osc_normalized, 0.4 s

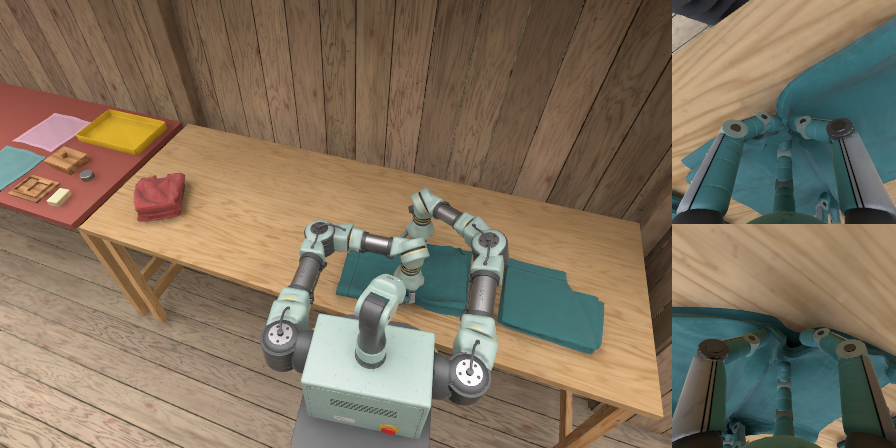R 611 -92 28, 0 0 -100, -9 -100 0, 42, tips 0 -29 147, 25 15 147, -25 15 147. L 401 -71 27, -1 0 -100, 9 100 0, 5, tips 0 12 143, 7 -3 142, -10 -5 143. Base. Camera -390 -35 1226, 66 16 -74, 20 -98 -3

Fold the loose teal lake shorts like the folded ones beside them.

[0.047, 0.000, 0.085, 0.001, 0.002, 0.240, 0.12, 0.000, -0.059, 0.002, 0.044, 0.024, 0.003, -0.049, 0.022, 0.002, -0.002, 0.000, -0.002, 0.000, 0.000, 0.000, 0.80, 0.000, 0.000, 0.000, 0.000, 0.000, 0.000, 0.000, 0.000, 0.000, 0.000, 0.000, 0.000]
